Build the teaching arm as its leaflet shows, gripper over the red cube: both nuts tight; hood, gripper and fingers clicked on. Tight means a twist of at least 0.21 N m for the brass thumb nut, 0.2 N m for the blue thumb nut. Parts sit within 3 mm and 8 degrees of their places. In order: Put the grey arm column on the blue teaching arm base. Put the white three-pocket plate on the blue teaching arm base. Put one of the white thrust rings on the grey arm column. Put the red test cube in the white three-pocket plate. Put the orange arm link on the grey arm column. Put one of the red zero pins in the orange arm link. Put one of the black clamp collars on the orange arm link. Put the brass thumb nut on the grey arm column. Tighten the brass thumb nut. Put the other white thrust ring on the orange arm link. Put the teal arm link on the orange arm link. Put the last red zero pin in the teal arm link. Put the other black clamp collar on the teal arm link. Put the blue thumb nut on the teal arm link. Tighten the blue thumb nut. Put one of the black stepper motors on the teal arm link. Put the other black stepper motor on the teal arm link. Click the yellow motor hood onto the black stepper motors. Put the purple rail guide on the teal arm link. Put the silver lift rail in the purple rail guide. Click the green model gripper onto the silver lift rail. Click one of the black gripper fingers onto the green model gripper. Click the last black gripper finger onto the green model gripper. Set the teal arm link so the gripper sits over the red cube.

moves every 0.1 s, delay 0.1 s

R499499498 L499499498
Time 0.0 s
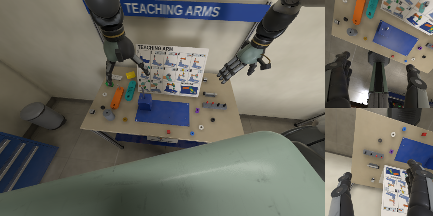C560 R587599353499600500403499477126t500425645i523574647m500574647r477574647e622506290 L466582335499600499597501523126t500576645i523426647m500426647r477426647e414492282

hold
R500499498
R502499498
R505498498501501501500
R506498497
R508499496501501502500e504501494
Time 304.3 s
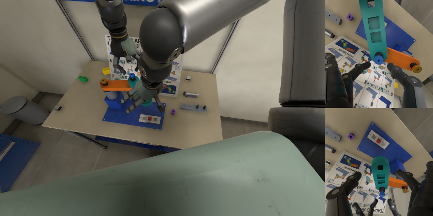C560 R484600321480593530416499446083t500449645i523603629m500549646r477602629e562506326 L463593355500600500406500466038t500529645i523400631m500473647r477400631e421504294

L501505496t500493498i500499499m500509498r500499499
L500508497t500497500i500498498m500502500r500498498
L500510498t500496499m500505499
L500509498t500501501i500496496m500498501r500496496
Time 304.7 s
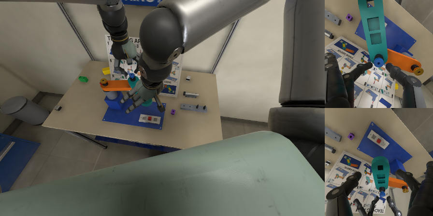C560 R484600321480593530416499446083t500449645i523603629m500549646r477602629e562506326 L463596354500600500406500466030t500525645i523401632m500477646r477401632e420505295

L500506498t500501500
Li500497498r500497498
hold
Li500497497r500497497
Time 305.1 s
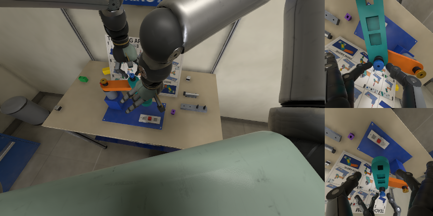C560 R484600321480593530416499446083t500449645i523603629m500549646r477602629e562506326 L463599354500600500406500466032t500526645i523400631m500476647r477400631e419507295

hold
hold
R499503500t500501500m500498500 L501500499
R498507501t500506500i500498502m500491500r500498501 L502499499500496500500
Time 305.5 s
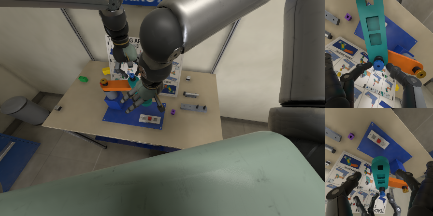C560 R484600321480593530416499446083t500449645i523603629m500549646r477602629e562506326 L463599354500600500406500466032t500526645i523398629m500476647r477397629e419507295

R496511502499500499500t500502500i500500501m500498500r500501500 L501499499500480499500
R495515503t500504500m500494500r500501500 L500499499500462499500e497509504
R494516503500499499500t500499500m500503500 L499500499500454500500e501503501
R495514503500499499500m500498500 L500500499500453500500e502502501
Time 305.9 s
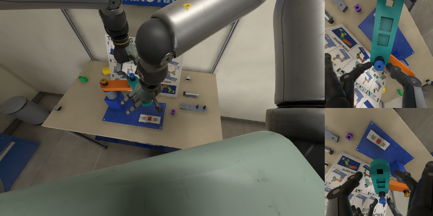C560 R483606323481594529416499446075t500452645i523602630m500544646r477603629e559509328 L463598354500600500426500433032t500526645i523397629m500476647r477397629e418508296

R497510501t500503500i500501499m500495500 L501498498500453500500e502500501
R498506500t500507500m500491500r500501499 L500499498500453500500t500499500m500502500e501502502
R499503499t500510500m500489500 L500499498500453500500t500496500m500505500
Rt500511500m500495500 L500500499500456500500
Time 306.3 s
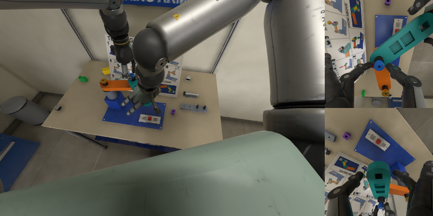C560 R481610324481594529416500445067t500455645i523601631m500539646r477601631e556512329 L463598354500600500489500401031t500526645i523397629m500477647r477397629e418508296

Rt500510500m500495500 L500499499500473500500t500496500m500505500
Rt500503499m500494499r500501499 L500500498500491500500t500496500m500504500
Rt500501500m500499500r500502498 Lt500498500m500501500
Rt500504499m500493499r500501499 L501499498500504500500t500495498i500502502m500509496r500502502
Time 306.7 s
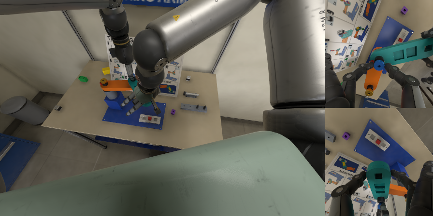C560 R481610324481594528416500445054t500463645i523601631m500534646r477601631e556512329 L463599354500600500522500403023t500522645i523397629m500481647r477397629e417512297

Rt500512498i500498501m500484497r500499501 L500499499500523500500t500490496i500506505m500518492r500506505e505494498
Rt500518496i500495504m500475493r500495504 L500499499500543500500t500485494m500524489
Ri500493506r500493506 L500498499500551500500i500506505r500506505
Rt500518496i500495504m500475493r500492506 L500498499501552500500i500506505r500506505e507488496
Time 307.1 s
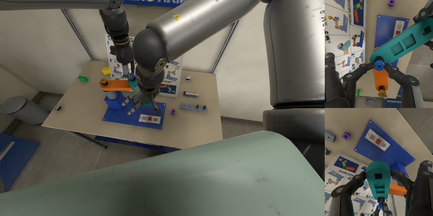C560 R481610324481594528417500445051t500464644i523595635m500532646r477597634e556512329 L463598354500600500479500402020t500520644i523402633m500483646r477402633e418509296

Rt500516497i500496503m500477494r500493505 L500499499501553500500i500506505m500522491r500506505
Rt500515497m500478494r500494504 L500499498500553500500i500507505r500507505
Rt500514498i500497502m500479495r500495503 L500499498500553500500i500507504r500507504e511488495
Rm500480495r500496503 L500498499501552500500
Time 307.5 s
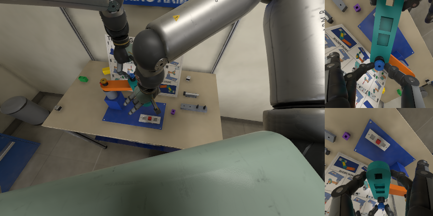C560 R481610324481594529417500445050t500464644i523591639m500532646r477589640e556513329 L463599354500600500415500447019t500520644i523409639m500483646r477409639e421504294

Rt500513498r500496502 L500498499501553500500i500505503r500505503
Ri500499500m500481496 L500499499500554500500i500507504r500507504e507495499
R499499498500501500500i500499501r500499500 L500499499500553501500e506498500
R498499498500502500500i500498501m500482496r500497501 L500499500501553501500e503500501
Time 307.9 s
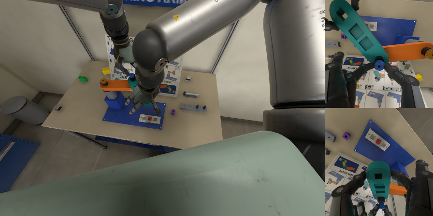C560 R481610324481594529416500445051t500464645i523588640m500532646r477585642e556513329 L463599354500600499403500525019t500520644i523416643m500483646r477416643e424499292

Rt500512498i500496502r500496502 L500499499501553500500e500502502
Ri500498501r500495502 L500498499500553500500e502501501
R500499498i500497501m500482496r500495502 L500499499500553500500e503501501
Ri500497502 L500499499501553500500e501502502
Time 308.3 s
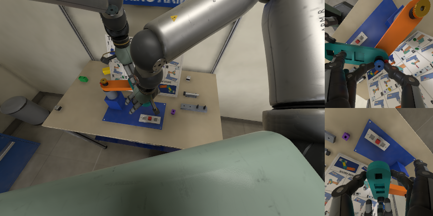C560 R481610324482594529415500447051t500464645i523585642m500533646r477580644e555512329 L464599354500600500451501587019t500520644i523419644m500483646r477419644e425499292

L500499499501553500500e500503502
Ri500496502 L501499499501553501500e503501501
Ri500499500m500483496 L501499499501553501500e503501502
R501499498 L501498499500553500500e501502502
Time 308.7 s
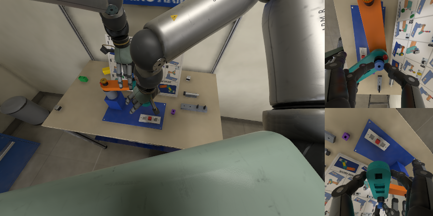C560 R480610324482594529415500447051t500464645i523581644m500533646r477578645e555512329 L463599354500600500529500596019t500520644i523419644m500483646r477419644e425499292

Ri500499500 L501499499500553500500e502501501
L501499499501554500500e502501501
Ri500497501m500482496 L501498499501553500500e500502502
L501499499501553500500e502501501
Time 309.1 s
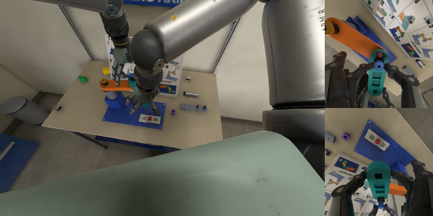C560 R480610323482594529415500447051t500464645i523580644m500533646r477578645e555512329 L463599354500600500589500545019t500520644i523419644m500483646r477419644e425499292

L502499499500553500500e502501501
L502499499500553500500e501503502
L501499499500553500500e502501501
L501499499501553500500t500489496i500501500m500517493r500501500
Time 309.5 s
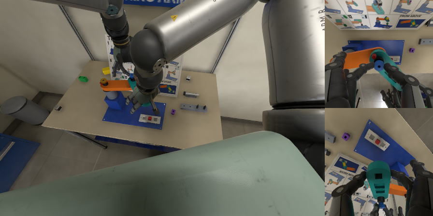C560 R481610323482594529415500447051t500464645i523578645m500533646r477578645e555512329 L463599354500600500594500467019t500520644i523419644m500483646r477419644e425499292

L501499498501554500500t500496499m500506498
L501499498500550500500t500501500i500499500m500499500r500499500
L501499498500531500500i500499500r500499500
Lt500501500
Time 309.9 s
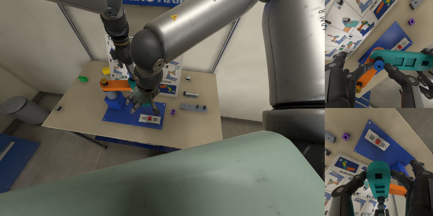C560 R480610323482594529416500447051t500464645i523578645m500533646r477578645e555512329 L463599354500600500547500412022t500521644i523419644m500481646r477419644e429495290

L500499499t500501500m500500499
Lt500503500m500498500
Lt500504500m500497500
Lt500503500m500497500
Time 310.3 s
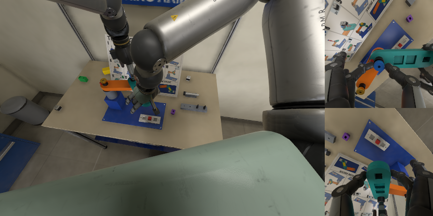C560 R480610323482594529416500446051t500464645i523578645m500533646r477578645e555512329 L463599354500600500544500410026t500523644i523419644m500480646r477419644e429494289

Lt500501500i500494497m500497500r500494497
R500499499 L500499499i500488493r500488493
R501499501 L499499501i500485490r500485490
Lt500501500i500488491m500499500r500488491
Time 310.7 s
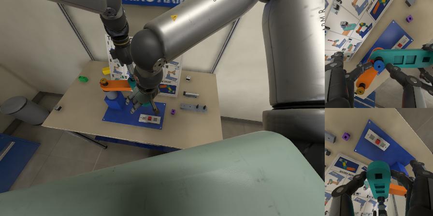C560 R480610324482594529416500446051t500464645i523578645m500533646r477578645e555512329 L463599354500600500544500410031t500525644i523411640m500477646r477411640e429494289

R501499500 L500500500i500490492r500490492
Li500492494r500492494
hold
hold
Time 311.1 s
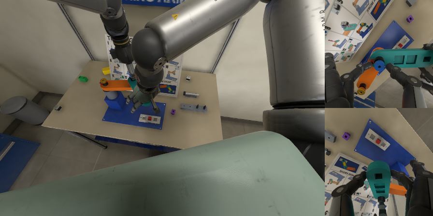C560 R481610324482594529416500446051t500464645i523578645m500533646r477578645e556512329 L463599355500600500544500410032t500526645i523398630m500476646r477398630e429495290

Li500499499r500499499
Li500498498r500498498
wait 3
Li500497497r500497497
hold
R500499498
R501499497
hold
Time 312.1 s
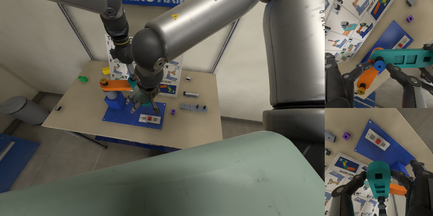C560 R481610324482594529416500446051t500464645i523578645m500533646r477578645e556512329 L463599355500600500544500410032t500526645i523399631m500476646r477399631e429495290

hold
hold
hold
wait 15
L500499497
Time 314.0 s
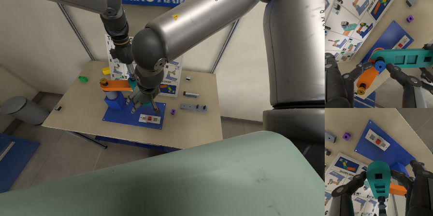C560 R481610324482594529416500446051t500464645i523578645m500533646r477578645e556512329 L463599355500600500544500410032t500526645i523399631m500476646r477399631e429495290

L500499495500497500500
L500499496500478500500
L500499498500457500500
R500499499 L499500499500449500500
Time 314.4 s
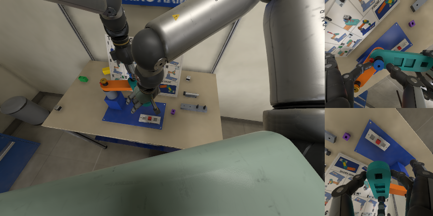C560 R481610324481594529416500446051t500464645i523578645m500533646r477578645e556512329 L463599354500600500563500422032t500526645i523399631m500476646r477399631e428495290

L500500499500447500500
L500500499499446499500
L500499499500446500500
L500499499500447500500
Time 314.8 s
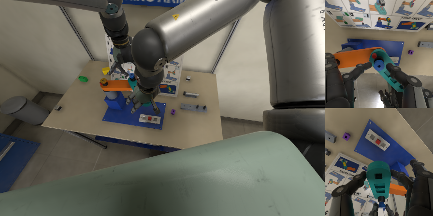C560 R481610324482594529416500446051t500464645i523578645m500533646r477578645e556512329 L463599354500600500600499493032t500526645i523399631m500476646r477399631e423501292

L501500498500447500500
L500500499500448500500
L500499499500447500500
L500499498500447500500e498509505
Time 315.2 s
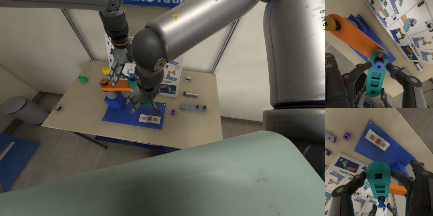C560 R481610324482594529416500446051t500464645i523578645m500533646r477578645e556512329 L463599354500600500574500567032t500526645i523399631m500476646r477399631e419506295

L501499498500447499500e501503502
L501499498500447499500e503500501
L500499499499447500500e503501502
L500500499499447500500e503502502
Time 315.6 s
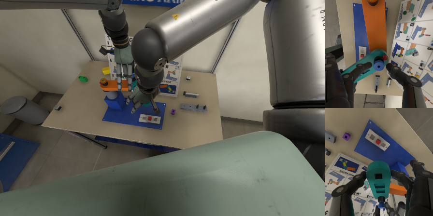C560 R481610324482594529416500446051t500464645i523578645m500533646r477578645e556512329 L463599354500600500503500600032t500526645i523399631m500476646r477399631e418508296

L500500499500447500500e501503502
L500499499500447500500e502500500
L500499499500447500500
L501499498500447500500e501501501
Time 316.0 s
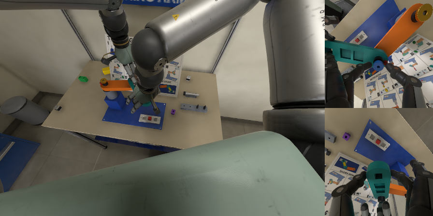C560 R481610324482594529416500446051t500464645i523578645m500533646r477578645e556512329 L463599354500600500429500571032t500526645i523399631m500476646r477399631e418508296

L501499498500447499500e502498500
L500499499500446499500e502499500
L500500499500447500500e501504502
L500499499500447500500e501502502
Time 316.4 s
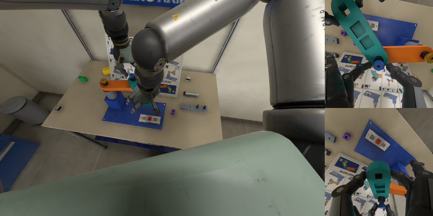C560 R481610324482594529416500446051t500464645i523578645m500533646r477578645e556512329 L463599354500600500400500497032t500526645i523399631m500476646r477399631e418508296

L500499498500447500500e502500501
L500499498500447500500e501501501
L501499498500447499500e502500500
L500499499500447499500e501502501
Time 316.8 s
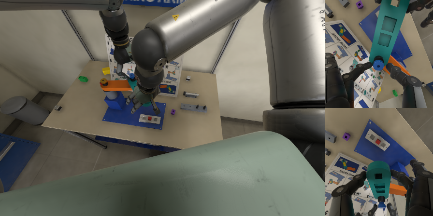C560 R481610324482594529416500446051t500464645i523578645m500533646r477578645e556512329 L463599354500600500433500425032t500526645i523399631m500476646r477399631e418509296

L500499499500447500500t500499500i500498498m500501500r500498498e502502502
L500500499500447500500t500496500m500505500e500504503
L500499499500451499500
L500499498500469499500t500496500
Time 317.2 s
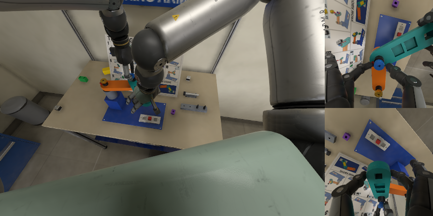C560 R481610324482594529416500446051t500464645i523578645m500533646r477578645e556512329 L463599354500600500507500400029t500524645i523400632m500478646r477400631e418509296

L500499498500489500500t500496500m500504500
Lt500496500
L501499499500504500500t500499500m500504499
L501500499500523500500t500494498i500500499m500512496r500500499e506495499
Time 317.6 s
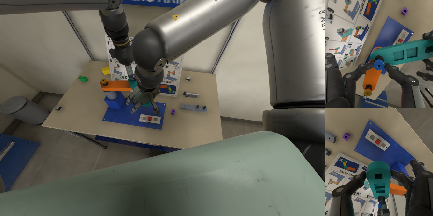C560 R481610324482594529416500446051t500464645i523578645m500533646r477578645e556512329 L463599354500600500524500403023t500521645i523400632m500480647r477400632e417511297

L500500499500543500500t500489496i500503502m500519492r500503502
L500499498501552501500t500486495i500506504m500521491r500506504
L500499498501553501500t500486494i500505504m500522490r500505504e509488496
L500499498500553500500t500485494i500503502m500523490r500503502
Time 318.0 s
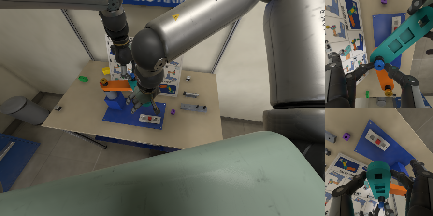C560 R481610324482594529416500446051t500464645i523578645m500533646r477578645e556512329 L463599354500600500462500408020t500520644i523408638m500483646r477408638e418508295

L500499499500553500500i500501501r500501501
L500499499500553500500i500501501r500501501e511488495
L500499499500553500500i500502502r500503502
L500498498501553500500t500486495i500502501r500502501
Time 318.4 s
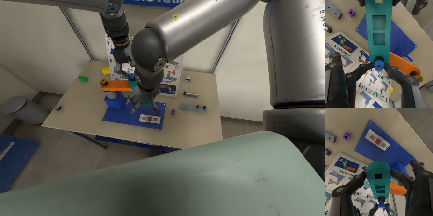C560 R481610324482594529416500446051t500464645i523578645m500533646r477578645e556512329 L463599354500600500407500464019t500520644i523410639m500483646r477409639e422502293

L500499498501553500500e505496499
L500499499500553501500i500501501e502502502
L499499499500553501500i500503502e501504503
L500499499501554500500
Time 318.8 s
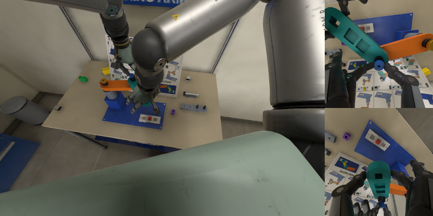C560 R481610324481594529416500446051t500464645i523578645m500533646r477578645e556512329 L463599354500600500409500542019t500520644i523412640m500483646r477416643e424499292

L500499499501554500500i500501500e501501501
L499499498500553501500e500504503
L499499498500552501500i500500499
L500499499501553500500i500503502e502500501
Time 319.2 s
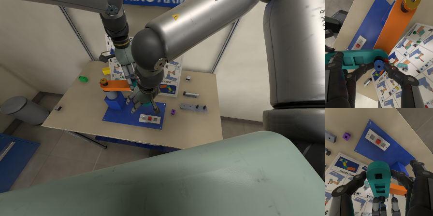C560 R481610324481594529416500446051t500464645i523578645m500533646r477578645e556512329 L463599354500600500468500595019t500520644i523414642m500483646r477416643e424500292

L499499499501553500500i500505503e498504502
L499499499500554500500e501502501
L500499499500554501500i500502501e503501501
L500499499501553501500e501502502
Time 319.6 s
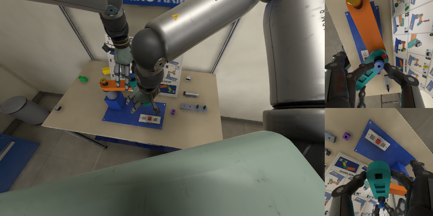C560 R481610324482594529416500446051t500464645i523578645m500533646r477578645e556512329 L463599354500600499547500588019t500520644i523418644m500483646r477416643e424499292

L500499499501553500500
L500499499500554500500e501501501
L500499499500553500500e499504503
L500499499501553500500e500501501
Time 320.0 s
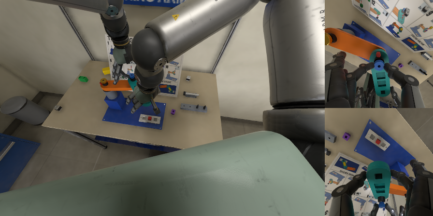C560 R481610324482594529416500446051t500464645i523578645m500533646r477578645e556512329 L463599354500600500596500526019t500520644i523418644m500483646r477416643e425499292

L500499499501553500500e501501500
L500499499500553500500
L501499499500554500500t500489496i500501500m500517494r500496498
L501499498500554500500t500496499i500501500m500506498r500499499
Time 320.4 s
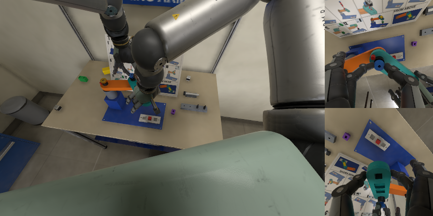C560 R481610324482594529416500446051t500464645i523578645m500533646r477578645e556512329 L463599354500600500586500448019t500520644i523418644m500483646r477416643e425498291

L501499498501549500500t500501500i500499500m500499500r500501500
L501499498500530500500i500499500r500501501
L500499499500511500500t500501500r500503502
Lt500501500m500500499
